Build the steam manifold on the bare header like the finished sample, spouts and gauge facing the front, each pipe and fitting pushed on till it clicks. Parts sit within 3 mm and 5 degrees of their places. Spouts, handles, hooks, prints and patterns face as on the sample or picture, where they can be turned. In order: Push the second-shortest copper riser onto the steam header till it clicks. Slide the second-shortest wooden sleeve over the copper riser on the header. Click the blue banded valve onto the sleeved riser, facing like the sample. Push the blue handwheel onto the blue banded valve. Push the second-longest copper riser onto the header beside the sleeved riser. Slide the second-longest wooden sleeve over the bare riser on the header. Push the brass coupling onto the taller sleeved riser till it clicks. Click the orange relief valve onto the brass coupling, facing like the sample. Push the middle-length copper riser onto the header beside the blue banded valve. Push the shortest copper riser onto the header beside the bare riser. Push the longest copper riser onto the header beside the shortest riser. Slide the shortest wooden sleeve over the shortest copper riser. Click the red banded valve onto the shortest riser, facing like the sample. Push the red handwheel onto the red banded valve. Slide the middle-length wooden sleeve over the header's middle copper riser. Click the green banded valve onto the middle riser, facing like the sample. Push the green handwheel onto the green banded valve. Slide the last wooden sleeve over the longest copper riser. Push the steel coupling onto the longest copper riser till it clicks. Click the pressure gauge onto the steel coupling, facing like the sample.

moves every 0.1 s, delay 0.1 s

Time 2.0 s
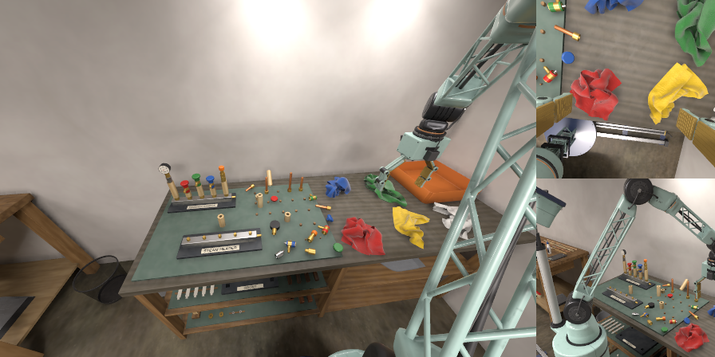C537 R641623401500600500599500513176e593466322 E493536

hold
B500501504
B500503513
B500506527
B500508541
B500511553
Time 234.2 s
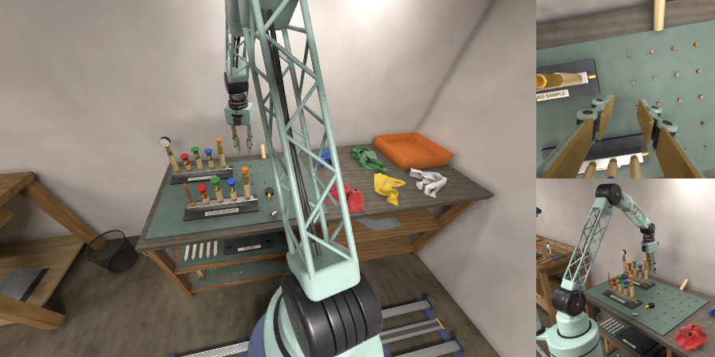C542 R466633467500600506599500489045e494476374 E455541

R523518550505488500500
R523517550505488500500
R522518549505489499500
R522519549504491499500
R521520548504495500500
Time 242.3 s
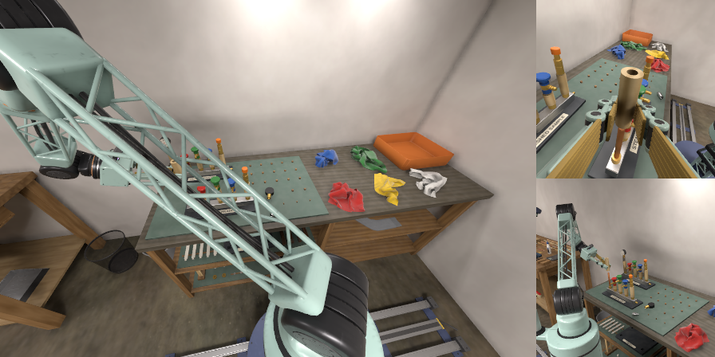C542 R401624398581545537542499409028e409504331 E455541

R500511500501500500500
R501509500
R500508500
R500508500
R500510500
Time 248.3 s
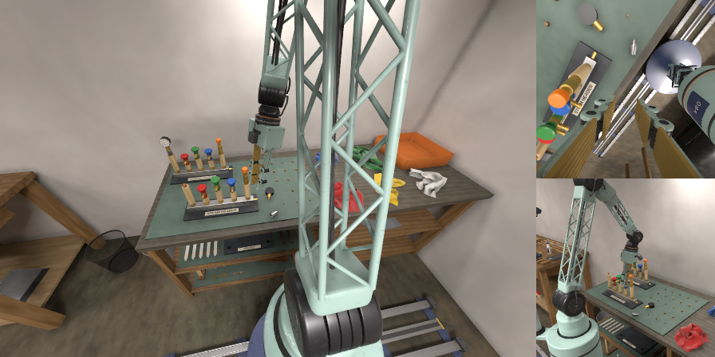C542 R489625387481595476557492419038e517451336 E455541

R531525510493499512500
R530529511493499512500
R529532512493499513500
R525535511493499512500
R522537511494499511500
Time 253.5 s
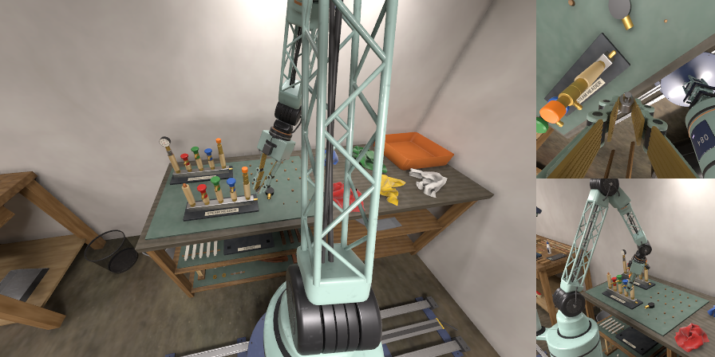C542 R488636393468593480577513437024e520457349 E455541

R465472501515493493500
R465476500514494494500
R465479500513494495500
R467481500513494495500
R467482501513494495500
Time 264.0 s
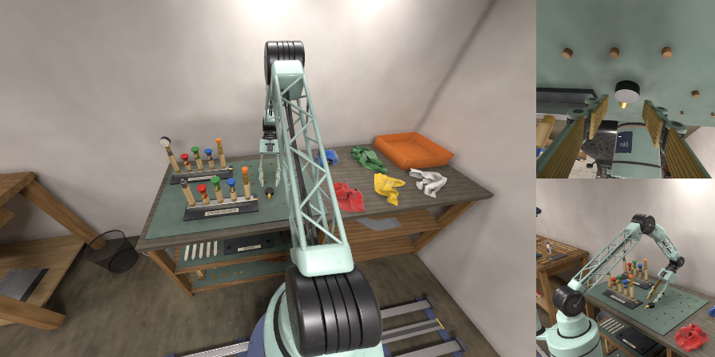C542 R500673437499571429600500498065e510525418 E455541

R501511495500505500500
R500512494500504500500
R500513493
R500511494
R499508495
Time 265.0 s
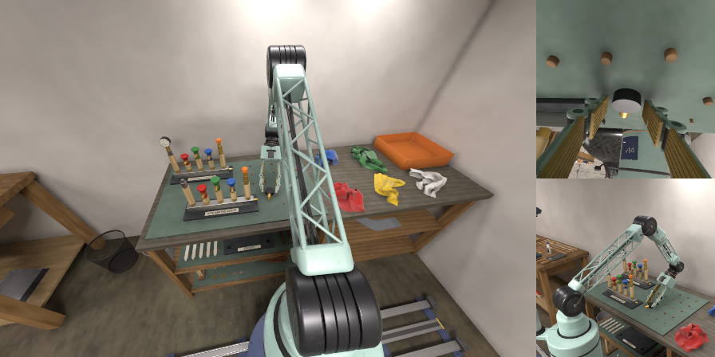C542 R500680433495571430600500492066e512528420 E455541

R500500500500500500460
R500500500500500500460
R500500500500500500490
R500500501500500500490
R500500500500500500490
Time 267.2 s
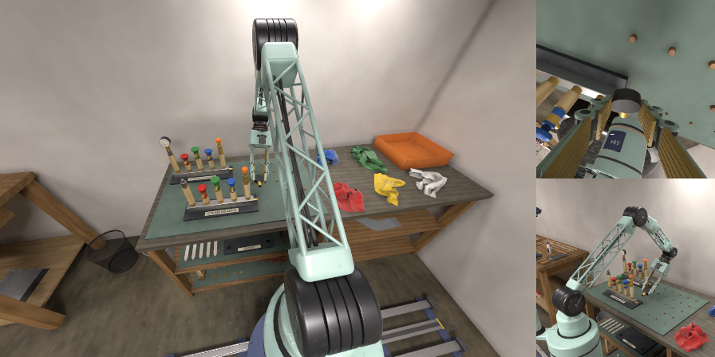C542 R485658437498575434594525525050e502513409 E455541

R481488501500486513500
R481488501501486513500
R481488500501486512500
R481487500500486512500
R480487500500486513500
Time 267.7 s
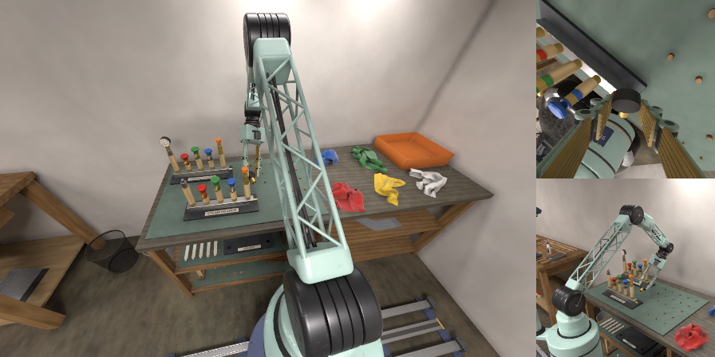C542 R475652437498576434576544548050e497510406 E455541

R481488499500486513500
R482488498500486512500
R481488498500486512500
R480488498500486513500
R481488498500486513500
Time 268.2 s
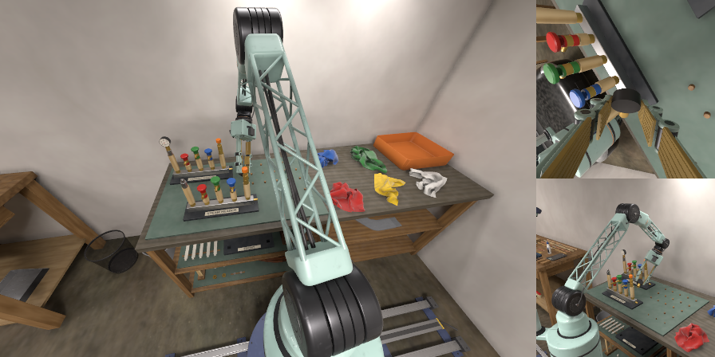C542 R465645436499576435549557566050e491508403 E455541

R481488498500486513500
R481488497499485512500
R481488497499485512500
R481489497500486512500
R481489496500486513500
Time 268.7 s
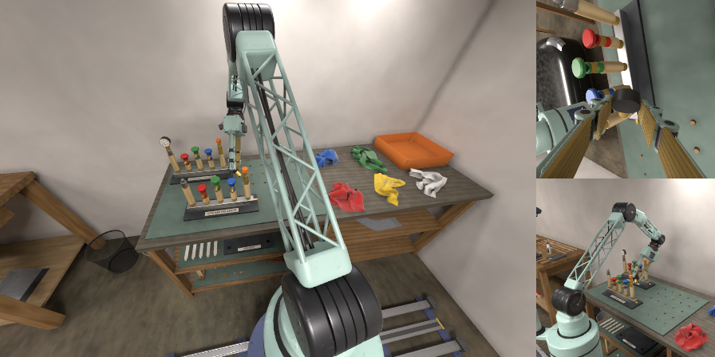C542 R455639435500575434515565575050e485506400 E455541

R481488495500486513500
R482488495499486513500
R482489495499486512500
R481489495499486512500
R481488495499485512500
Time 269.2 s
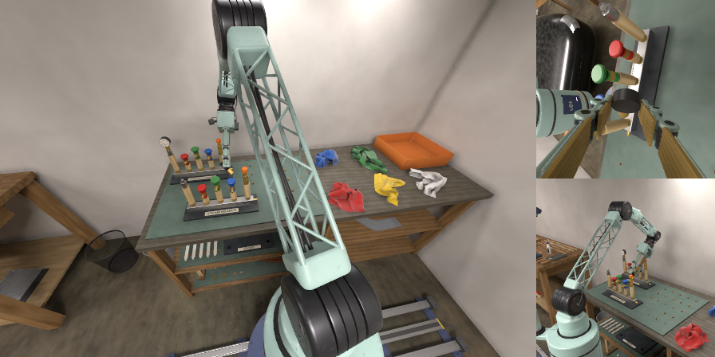C542 R445633432501575434480564574050e480504397 E455541

R482488494499485513500
R482489493499486513500
R482489493499486512500
R482489493499486512500
R482489492499486513500
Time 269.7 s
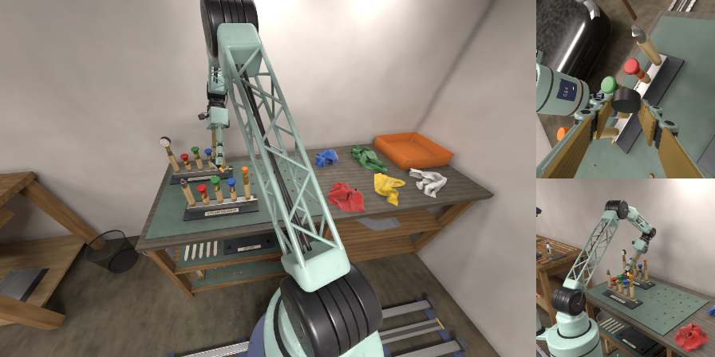C542 R435627429502575434447557563050e475502393 E455541

R482489492498486513500
R483489492498486513500
R483489492498485512500
R483489490499485512500
R483489490499486512500
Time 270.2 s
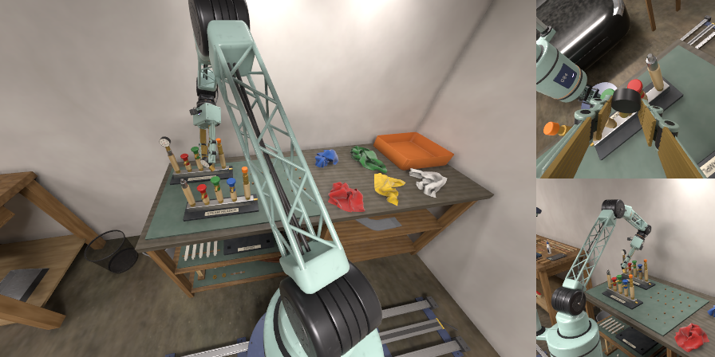C542 R426621425503574433421543544050e470501390 E455541

R483489490498486513500
R483490490498486513500
R483490489497486512500
R484489488498486512500
R483489488498485512500
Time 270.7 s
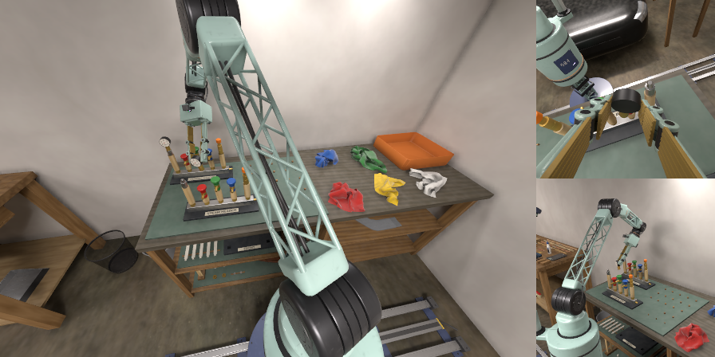C542 R417616419505573432405524519050e465499386 E455541

R483489486498486512500
R482490484497487511500
R482489482497487510500
R482491481498489508500
R483493481498491505500
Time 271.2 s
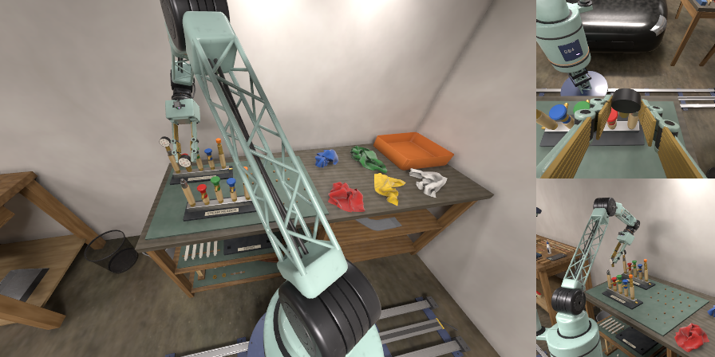C542 R408611411508573432400504493050e459497380 E455541

R486497482498494503500
R490501486498496502500
R494505490498498501500
R497506496498499500500
R499504499
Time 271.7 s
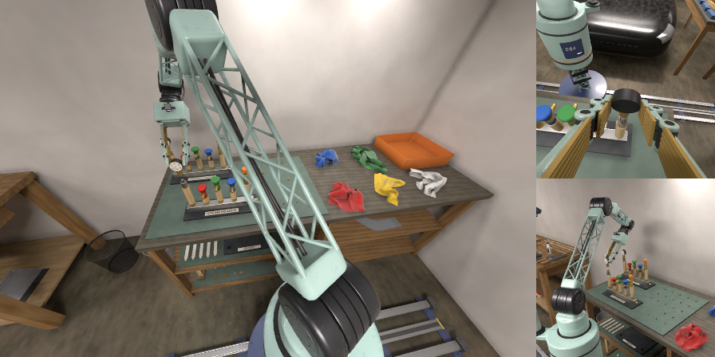C542 R402611404511571431401500484050e454497376 E455541

hold
hold
hold
R500504500
R501509500500501500500
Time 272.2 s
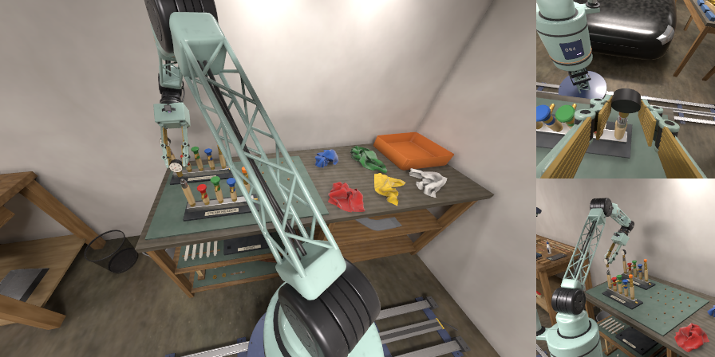C542 R402611403511571430401500484050e453498377 E455541

R501512500
R500512500
R500510500501500500500
R500509500
R500508500
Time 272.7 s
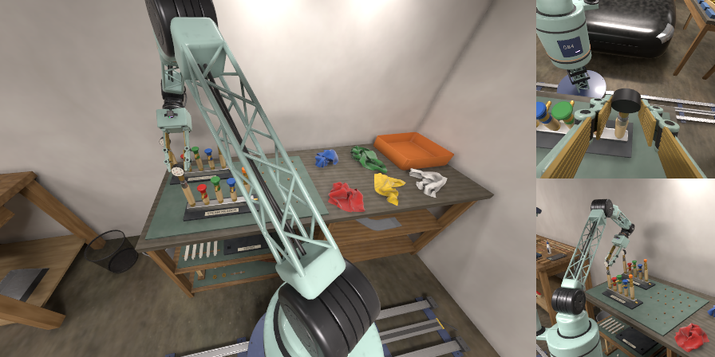C542 R402617403511571430401500484050e453500378 E455541

R500509500
R500511500502500500500
R500511500503500500500
R500511500504500500500
R500514500504500500500
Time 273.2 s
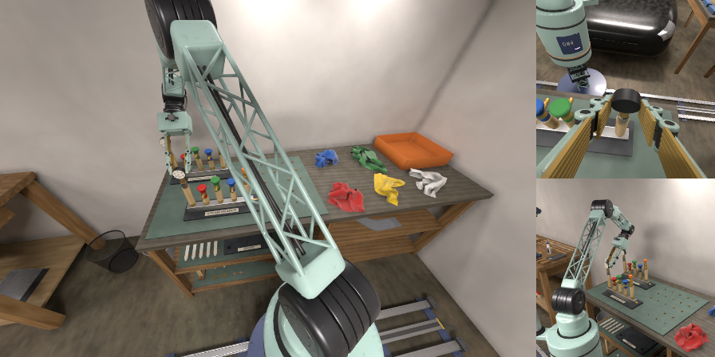C542 R402621403511571431401500484050e452501379 E455541

R500515500
hold
hold
R500507500503500500500
R500501500501500500500
R500499500500500500500
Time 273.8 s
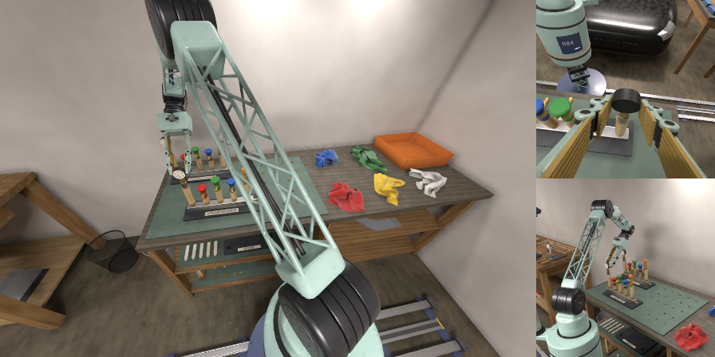C542 R402621404511571431401500484050e452501380 E455541

R500498499
hold
R500498500
hold
hold
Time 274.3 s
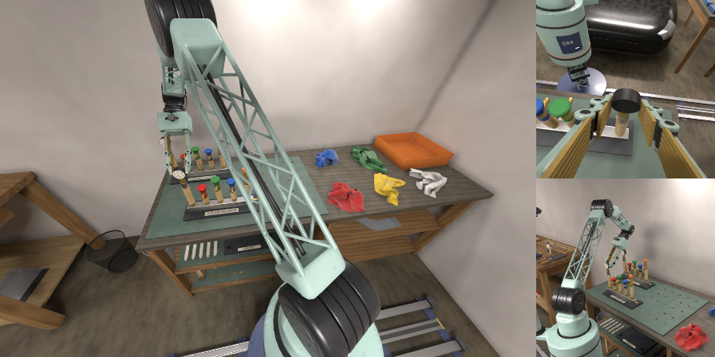C542 R402621403511572431401500484050e452500378 E455541

R500498500499500500510
hold
hold
hold
R500500501
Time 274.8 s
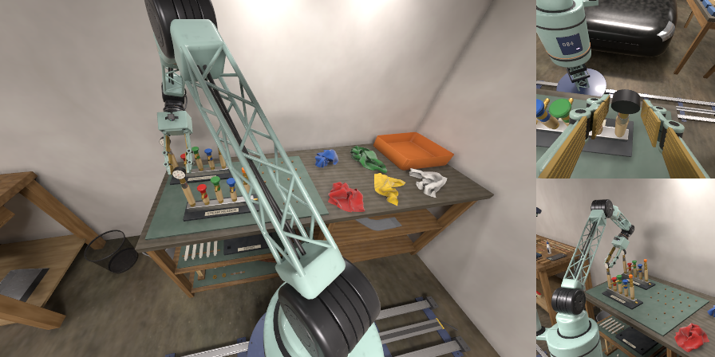C542 R402620403511571430401500484060e452500379 E455541

R500496503
R500490506
R499483509
R498477512
R498474514
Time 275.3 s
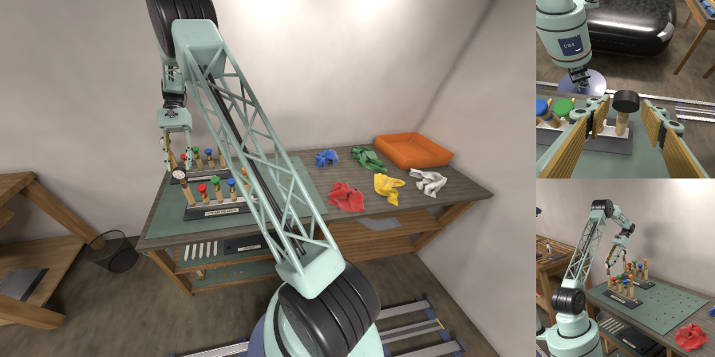C542 R402616405511571430401500484060e453500379 E455541

R498473515
R497472514
R497473514
R498474514
R498477513
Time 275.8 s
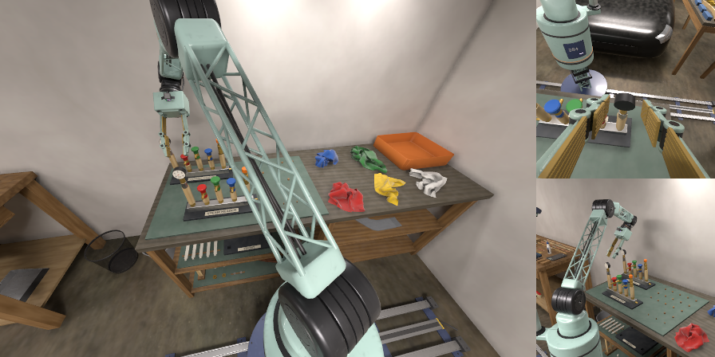C542 R400601413511572431401500484060e454500380 E455541

R498480510
R498485507
R499490505
R499495502
hold
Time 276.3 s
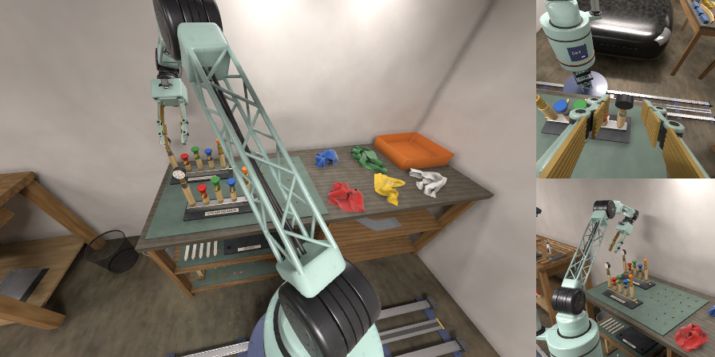C542 R400592418511571431401500484060e454502382 E455541

R500500500
hold
hold
hold
hold
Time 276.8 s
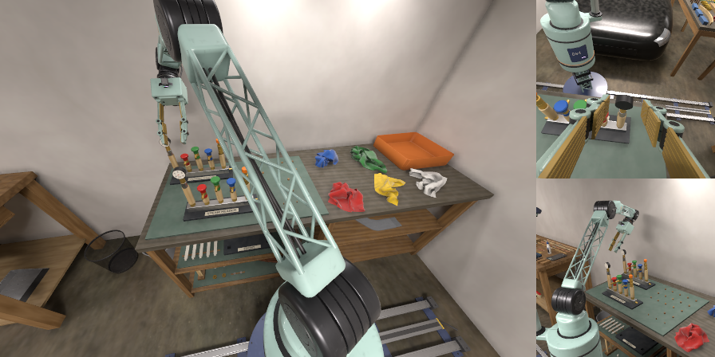C542 R400592418511571430401500484060e454503382 E455541

hold
hold
hold
hold
hold
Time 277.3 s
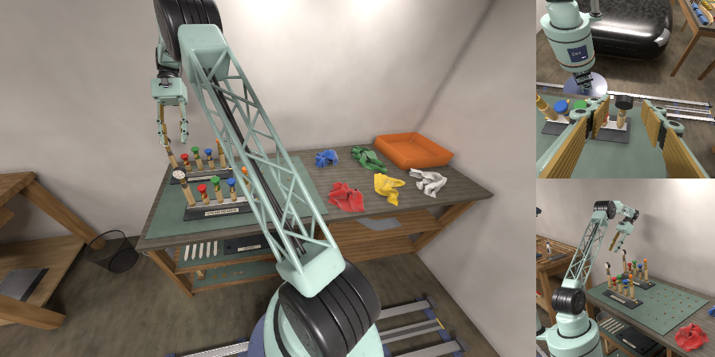C542 R400592418511571430401500484060e454503382 E455541

done
